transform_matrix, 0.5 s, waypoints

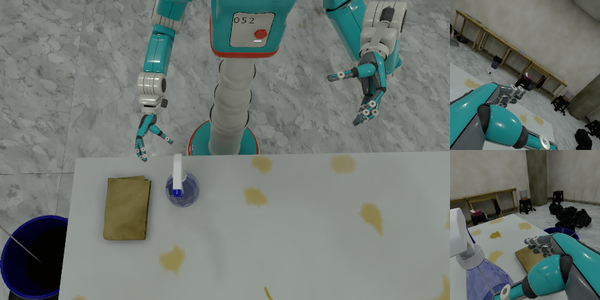R 302 -227 194, 71 50 -49, 58 -82 0, 63, tips 10 -8 81, 14 69 82, 3 70 83, -8 70 80, -19 69 68. L 350 108 535, 49 -86 -9, -85 -50 13, 63, tips 10 8 81, 14 -69 82, 3 -70 83, -8 -70 80, -19 -69 68. Camera 593 -120 964, -35 7 -93, 4 100 6
right matrix: 0.403 0.579 0.709 0.302 0.287 -0.815 0.503 -0.227 0.869 0.001 -0.494 0.194; gripper: 0.063; thumb: 0.010 -0.008 0.081; index: 0.014 0.069 0.082; middle: 0.003 0.070 0.083; ring: -0.008 0.070 0.080; little: -0.019 0.069 0.068
left matrix: 0.156 -0.855 0.495 0.350 -0.014 -0.503 -0.864 0.108 0.988 0.128 -0.091 0.535; gripper: 0.063; thumb: 0.010 0.008 0.081; index: 0.014 -0.069 0.082; middle: 0.003 -0.070 0.083; ring: -0.008 -0.070 0.080; little: -0.019 -0.069 0.068

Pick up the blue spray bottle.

right matrix: 0.334 0.579 0.744 0.324 0.239 -0.815 0.528 -0.210 0.912 0.002 -0.411 0.181
left matrix: 0.155 -0.855 0.495 0.350 -0.014 -0.503 -0.864 0.107 0.988 0.127 -0.090 0.535
